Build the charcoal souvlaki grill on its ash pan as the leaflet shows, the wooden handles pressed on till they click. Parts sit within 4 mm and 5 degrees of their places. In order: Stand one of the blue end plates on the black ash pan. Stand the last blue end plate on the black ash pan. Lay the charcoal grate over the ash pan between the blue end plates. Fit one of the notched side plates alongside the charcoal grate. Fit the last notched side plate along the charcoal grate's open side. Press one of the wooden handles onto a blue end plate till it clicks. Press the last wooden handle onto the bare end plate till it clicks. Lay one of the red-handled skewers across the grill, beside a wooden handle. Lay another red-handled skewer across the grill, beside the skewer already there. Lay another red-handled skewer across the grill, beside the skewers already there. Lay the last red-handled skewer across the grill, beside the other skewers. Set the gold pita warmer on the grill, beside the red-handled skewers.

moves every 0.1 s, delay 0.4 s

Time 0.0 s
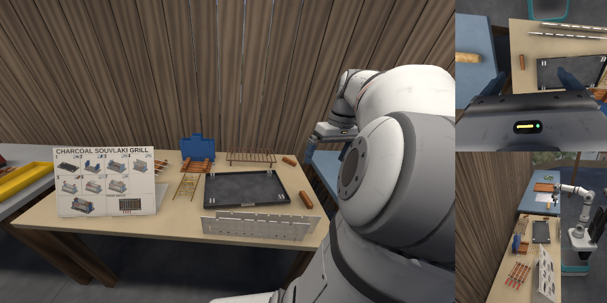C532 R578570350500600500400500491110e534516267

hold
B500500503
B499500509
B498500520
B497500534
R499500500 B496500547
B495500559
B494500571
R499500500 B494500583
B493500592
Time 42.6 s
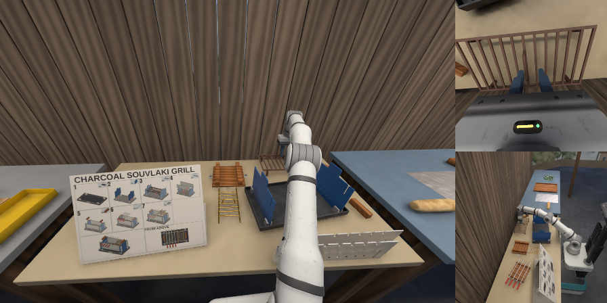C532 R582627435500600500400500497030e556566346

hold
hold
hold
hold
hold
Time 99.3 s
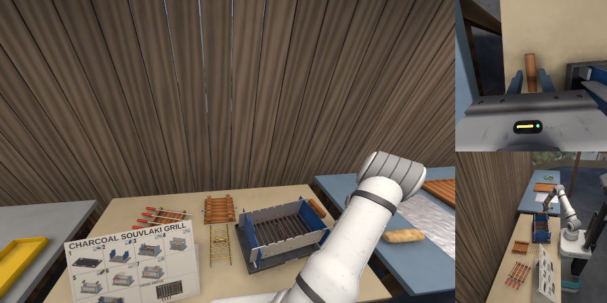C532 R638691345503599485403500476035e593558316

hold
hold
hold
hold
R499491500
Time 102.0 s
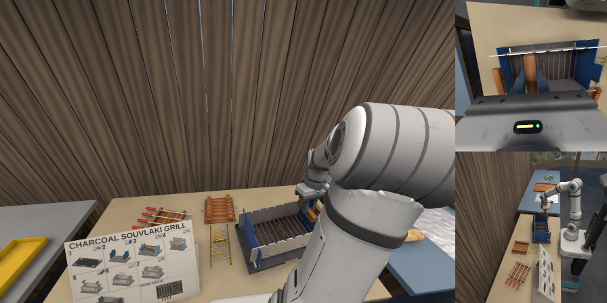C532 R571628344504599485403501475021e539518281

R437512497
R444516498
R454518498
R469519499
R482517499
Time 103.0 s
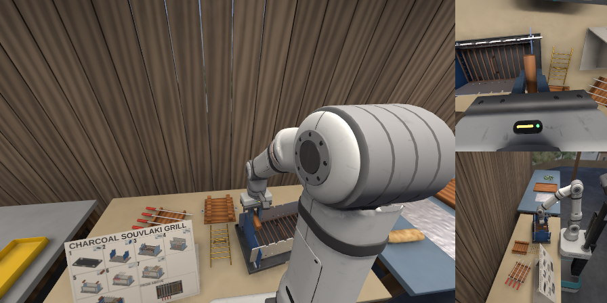C532 R524639342503599485403500475021e530518281

hold
hold
hold
hold
R500506501
R499512501500501499500
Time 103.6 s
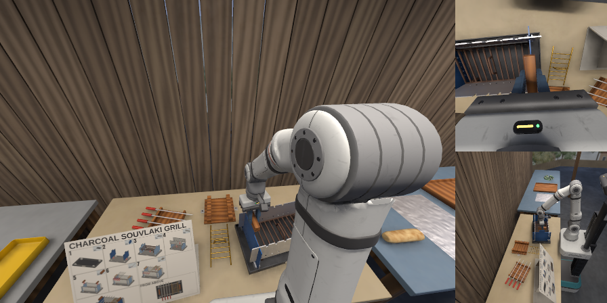C532 R524640342503599485403499475021e530518282

R499516500
R499515500500500500500
R500513500
R500511501
R500509501
R500510501
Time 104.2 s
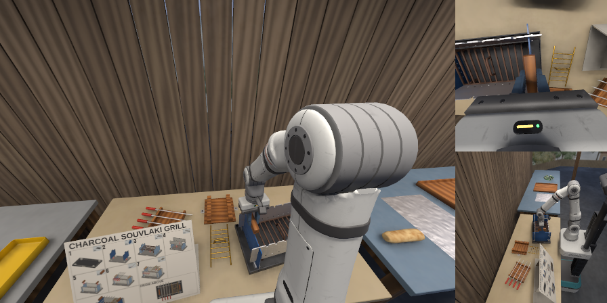C532 R524645342504599485403500476021e529519287

R500513501
R500514501
R500513501
hold
hold
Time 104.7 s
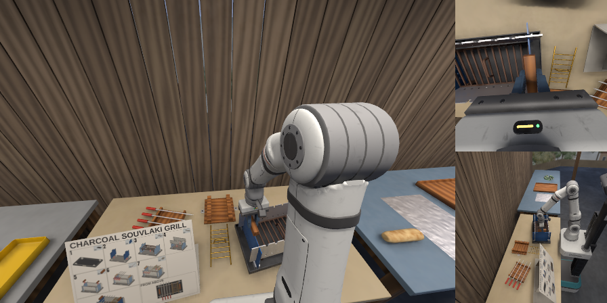C532 R524648342504599485403500476022e529520290

hold
R500506500
R500503500
R500500500
R500498500
hold
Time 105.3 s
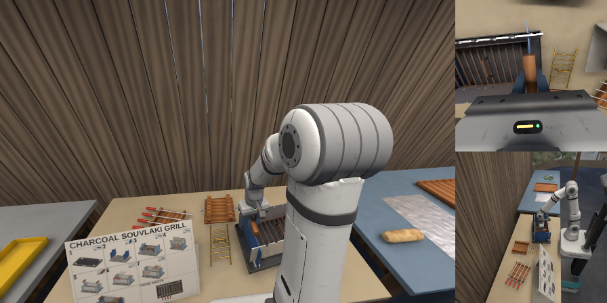C532 R524649342503599486403500476021e529520290

hold
R500500500
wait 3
R500500500500500500517
hold
hold
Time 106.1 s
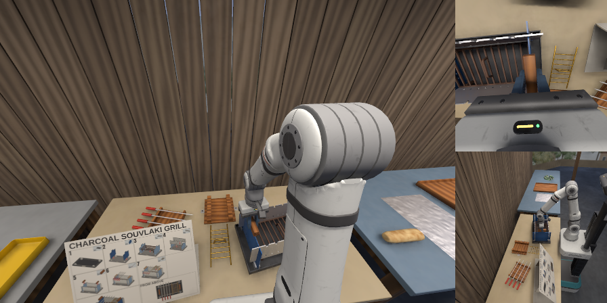C532 R524649342503599486403500476021e529520290

hold
hold
R500495500
R500489500
R500483500
R500480500500500500486
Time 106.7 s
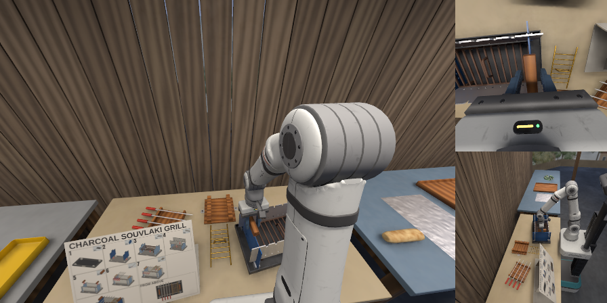C532 R524649342503599486403500476038e529520290

R496475503500505500500
R492470505501512500500
R485472508502521500500
R479478511502527500500
R473486514502531500500
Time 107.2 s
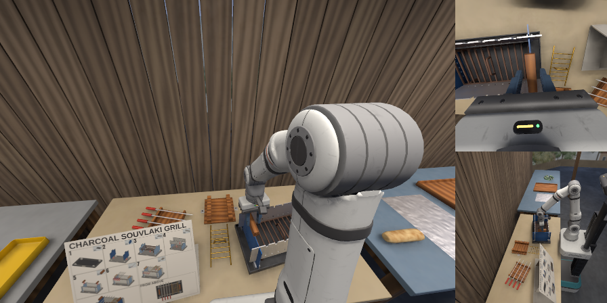C532 R523639342503599486402500480024e529518283

R469490518502532500500
R462495521502533499500
R455500524502532499500
R448508527502531499500
R444514528502529499500
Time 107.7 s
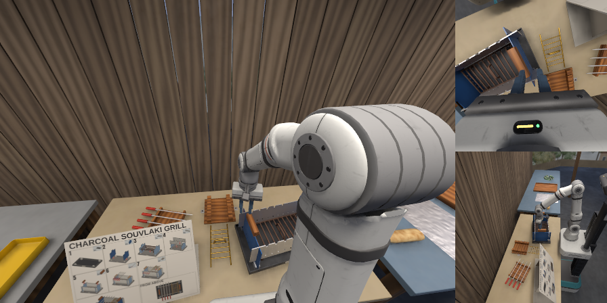C532 R512630348498599489403500523024e528518279

R442520528502527499500
R442525527502526499500
R443529526502525499500
R444531525502524499500
R444532524502523499500
